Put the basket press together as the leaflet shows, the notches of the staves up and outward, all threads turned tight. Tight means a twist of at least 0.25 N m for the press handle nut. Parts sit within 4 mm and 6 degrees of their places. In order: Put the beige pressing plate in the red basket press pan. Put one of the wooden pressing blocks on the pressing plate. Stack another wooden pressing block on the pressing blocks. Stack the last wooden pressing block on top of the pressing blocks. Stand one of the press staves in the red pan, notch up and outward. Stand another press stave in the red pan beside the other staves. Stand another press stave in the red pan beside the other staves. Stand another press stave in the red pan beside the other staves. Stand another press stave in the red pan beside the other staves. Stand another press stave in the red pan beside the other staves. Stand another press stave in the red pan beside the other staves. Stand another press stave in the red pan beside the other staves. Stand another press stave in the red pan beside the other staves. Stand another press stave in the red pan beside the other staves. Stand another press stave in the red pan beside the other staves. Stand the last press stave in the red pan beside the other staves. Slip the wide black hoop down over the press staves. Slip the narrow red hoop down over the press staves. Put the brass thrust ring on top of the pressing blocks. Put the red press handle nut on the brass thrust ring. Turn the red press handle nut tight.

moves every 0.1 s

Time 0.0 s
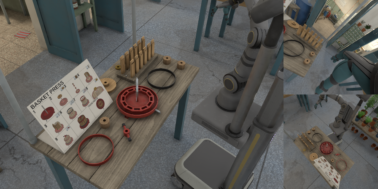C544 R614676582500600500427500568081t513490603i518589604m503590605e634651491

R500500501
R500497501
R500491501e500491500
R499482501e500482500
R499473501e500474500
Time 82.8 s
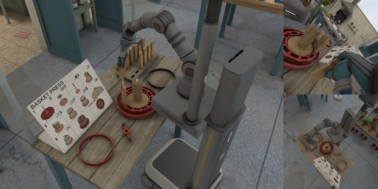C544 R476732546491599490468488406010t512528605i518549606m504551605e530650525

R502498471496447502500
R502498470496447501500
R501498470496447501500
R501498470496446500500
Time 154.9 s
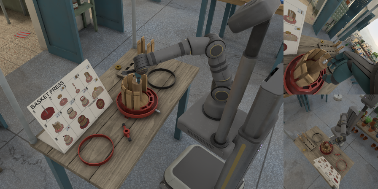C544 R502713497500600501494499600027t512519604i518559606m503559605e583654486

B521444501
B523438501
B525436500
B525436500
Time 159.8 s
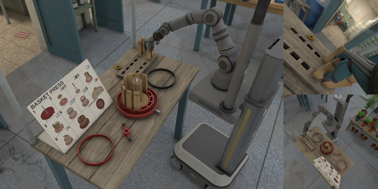C544 R517750611500600500414500551016t513525604i518554605m503553605e600665567

Ri500496500m500495500
Rt500503500i500496500m500495500
Rt500503500i500496500m500495500
Rt500499500i500496500m501500500
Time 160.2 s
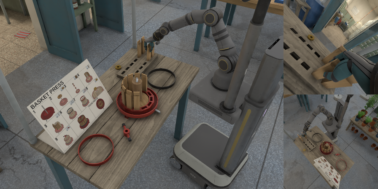C544 R517749611500600500414500551011t513526605i518550605m503549606e600665567

Ri500496500
Rt500503499i500500499m500498499
Rt500507499i500500499m500497499
R500492500
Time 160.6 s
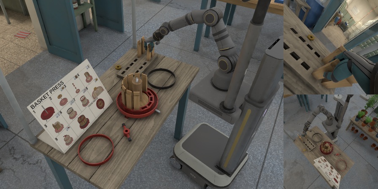C544 R517749611500600500414500551010t513526604i518550605m504548605e600665567

R500478500t500505499i500499500
R501463495500501500500i500498500m500497499
R503452487501502501500
R505455471501503501500
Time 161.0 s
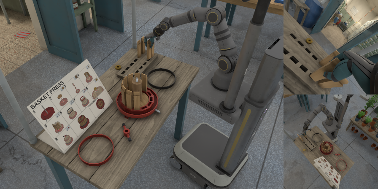C544 R517739609500600500415499552010t513527604i518550605m504548606e603662564

R507468452502505502500
R509484436502506501500
R510493428503508502500
R511496425503508502500
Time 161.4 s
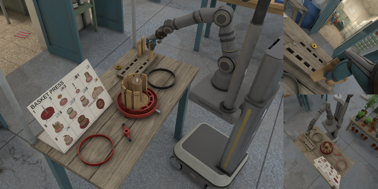C544 R520733590498600503418496558010t513527604i518550605m504548606e608655549

R511496426503508502500
R511496426503508502500
R511497426503508501500
R510497425503508501500
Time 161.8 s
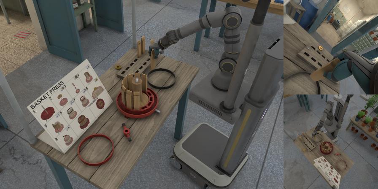C544 R523732566497600507423493564010t513527604i518550605m504548606e615651538

R510497426503509501500
R510497426502509502500
R511496426503508502500
R511497426503508502500
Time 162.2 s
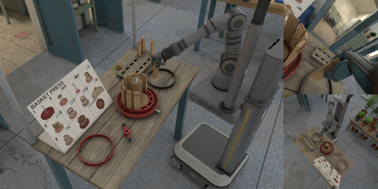C544 R526731545495599511429489570010t513527604i518550605m504548606e618651534

R511497425503508501500
R510497425503508501500
R509496425503508501500
R506497426503508501500e459513489
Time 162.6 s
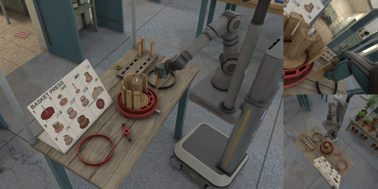C544 R530730518495599516437485576010t513527604i518550605m504548606e612652531

R501497426503508501500
R491498428503508501500
R480499430503508500500
R466502441503509500500
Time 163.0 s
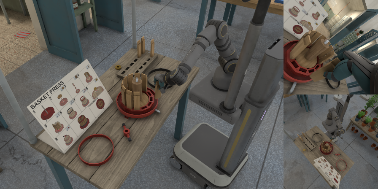C544 R527729495496598519444482580010t513527604i518550605m504548606e595659525

R451504458504509500500
R448511476503507501500
R457519490502505501500
R473521498
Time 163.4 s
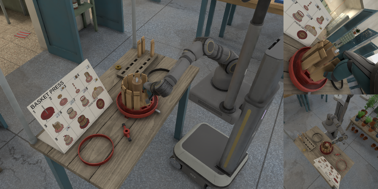C544 R513732486498597523450479584010t513527604i518550605m504548606e580675513

R487515502
R495506503500500501500
R499501502
hold
hold
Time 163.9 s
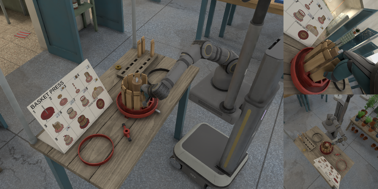C544 R510736486497597523451478584010t513527604i518550605m504548606e578679512

R500500503500495501500
R500501505500491502500
R501503505500491502500
R501505504
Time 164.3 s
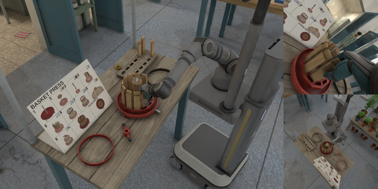C544 R510737487494597523445477580010t513527604i518550605m504548606e579676514

R500505501
R499504499
R499503498
R499502497
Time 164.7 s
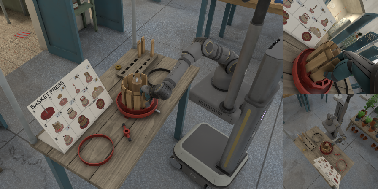C544 R510738487493597523444477580010t513527604i518550605m504548606e579676514

R499502497
R499502498499500500500
R499503504494500500500
R499504511489500499500
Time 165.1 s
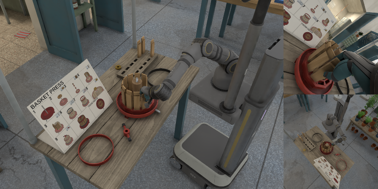C544 R509739486493598520444479580010t513527604i518550605m504548606e579677513

R499506518484500498500
R499507520483501498500
R499508517486501498500
R499508511490500499500
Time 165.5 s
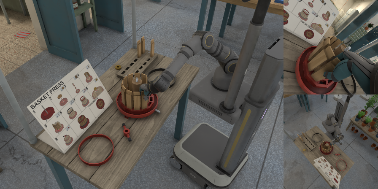C544 R509742491496600504444494583010t513527604i518550605m504548606e580672521

R499507507
R500505503497500500500
hold
hold
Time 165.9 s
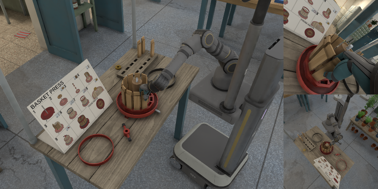C544 R509743492496600500444497583010t513527604i518550605m504548606e581671523

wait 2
Rt500502500m500498500
Rt500499500i500499500m500499500
Ri500501500m500501500
Rt500499500i500502500m500502500
Rt500498500i500503500m500503500
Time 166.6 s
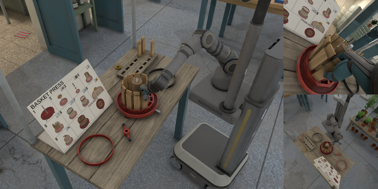C544 R509744492496600500444497583012t513525605i518550605m503549606e581671523

Rt500497500i500504500m500504500
Rt500494500i500507500m500509500
Rt500496500
Rm500505499
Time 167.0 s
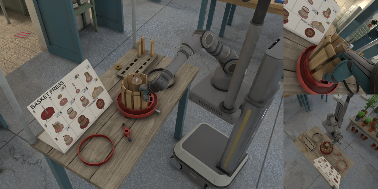C544 R509744492496600500444497583024t512520605i518557605m503557606e581671523

hold
hold
hold
R500492501i500501500
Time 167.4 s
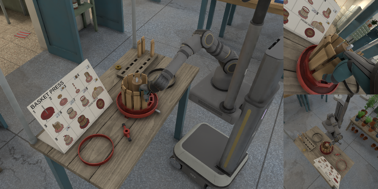C544 R509744492496600500444497583026t512520605i518558605m503559605e581671523

R500479501500500499500
R500462501500500498500t500499500m500501500
R500446502500500497500e507492504
R502444512500499497500
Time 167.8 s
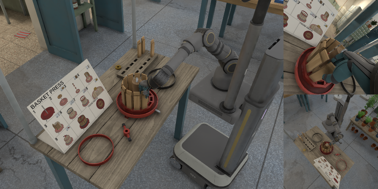C544 R509735491497600500444498583027t512519605i518559605m503559605e582669524

R507457531500497497500
R512475551500495498500
R517490564499494499500
R517497570500494500500
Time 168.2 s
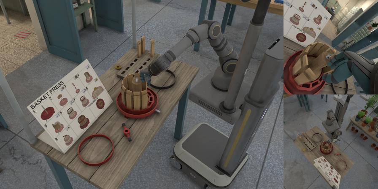C544 R511724504500600500441500580028t512519605i518559605m503559605e591661531

R515501572500494500500
R511502573500493500500
R506502574500493500500
R502502574500493500500
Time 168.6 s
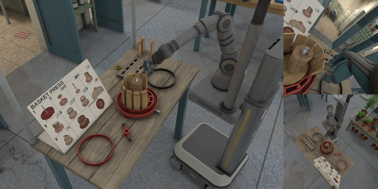C544 R515724526500600500435500576028t512519605i518559605m503559605e604654537

R499502574500493500500
R495502574500493500500
R493502573500493500500
R491502573500493500500
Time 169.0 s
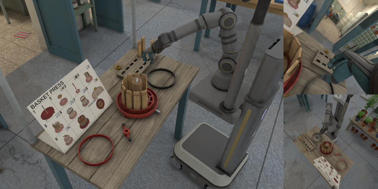C544 R514725549500600500429500570028t512519605i518559605m503559605e609653540

R489502573500493500500
R488502573500493500500
R487502573500493500500
R487502573501493501500
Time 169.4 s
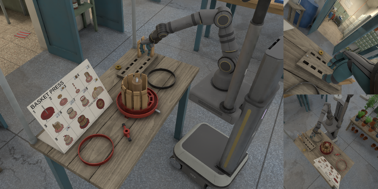C544 R511726569500600499424501566028t512519605i518559605m503559605e606655547

R486502573501493501500
R487503573501493501500e486520542
R486503573500493500500
R487503573500493500500
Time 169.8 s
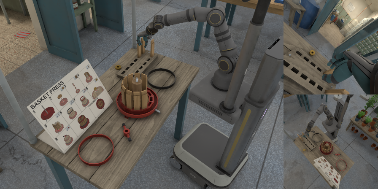C544 R505727595500600500419500559028t512519605i518559605m503559605e601661560

R486502572500493500500
R488510565500494501500
R490522553500495501500
R494538537t500501500m500499500
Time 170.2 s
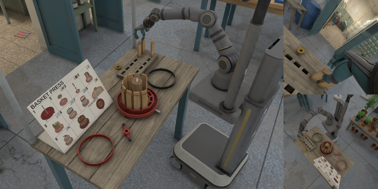C544 R501728614500600499415501553028t512519605i518559605m503559605e596672573

R497549520501498500500
R499551508
R500546502
R500533500
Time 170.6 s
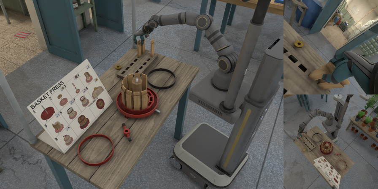C544 R500744621500600500414500551027t512520605i518559605m503559605e593679577

hold
R501507500500500501500
hold
hold
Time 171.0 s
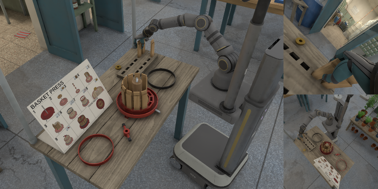C544 R500749621500600500414500551026t512520605i518559605m503559605e592680578

hold
Rt500503500i500497500m500498500
Rt500505500i500495500m500496500
Rt500505500i500495500m500496500
Rt500505500i500495500m500496500
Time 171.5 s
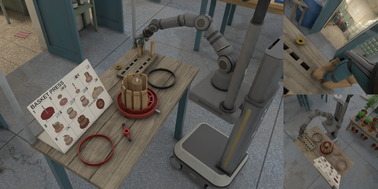C544 R500749621500600500414500551019t513524605i518555605m503555605e592680578

Rt500505500i500495500m500496500
Rt500505500i500495500m500496500
Rt500505500i500495500m500496500
Rt500500499i500499500m500495500
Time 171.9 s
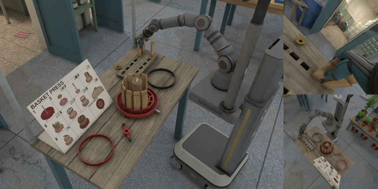C544 R500749621500600500414500551011t512528605i518550606m503551605e592680578

Rt500503499i499497499m500500499
Rt501506498m500500499
R500498500i500497499
R500486500
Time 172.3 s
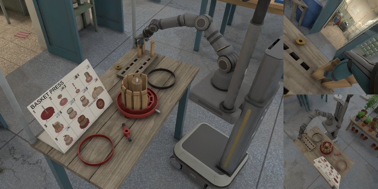C544 R500749621500600500414500551010t513528604i518550606m503551605e592680578

R500471499m500499500
R503456493
R506451482501500500500
R510460463501500501500
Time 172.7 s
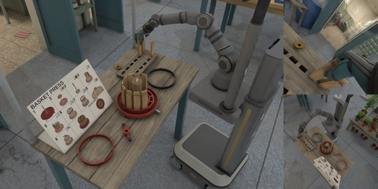C544 R500741620500600500414500551010t513528604i518550606m503551605e594676575

R515475446502500502500
R519489435502500502500e524459461
R521495430503500502500
R521497429503499502500
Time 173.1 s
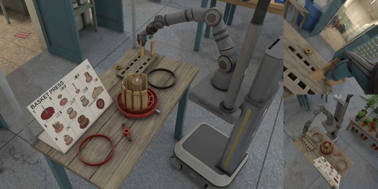C544 R506732601497600503414496551010t513528604i518550606m503551605e601663564

R521497429503499502500
R521497429
R521497429502500501500
R521497429502500502500
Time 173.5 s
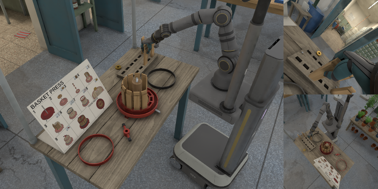C544 R512731578495600506414492550010t513528604i518550606m503551605e608654548

R521497429503500502500
R521497429503500502500
R520497429503500502500
R520497429502500502500
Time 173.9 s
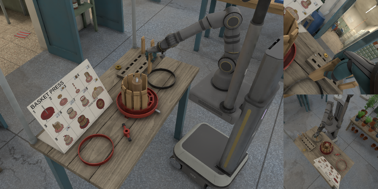C544 R519731555492599510414488550010t513528604i518550606m503551605e616651537

R520497429502500502500
R521498430502500502500
R520498430503500502500
R519497429
